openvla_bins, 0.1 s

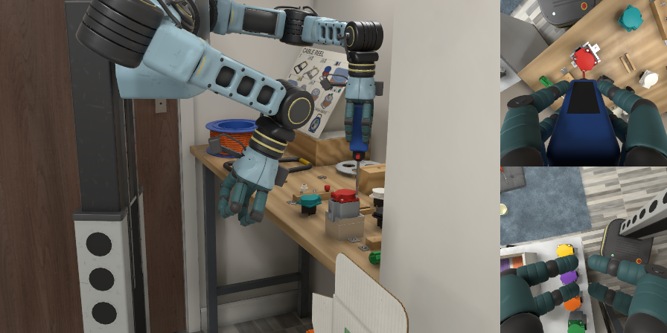R -34 95 1046, -43 89 17, -17 -27 95, 9, tips 19 -13 109, 19 12 109, -19 13 109, -19 -13 109. L 248 -74 1431, 0 96 27, 26 -26 93, 31, tips 19 24 130, 19 -24 130, -19 -25 130, -19 26 131. Base. Camera 575, -1 -96 -28

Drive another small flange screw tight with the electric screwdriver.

128 128 128 128 128 128 20 128 128 128 128 128 128 128 128 128 128 128 128 127 129 126 132 128 127 38 128 128 128 128 128 128 128 128 129 128 128 129 128 128 128
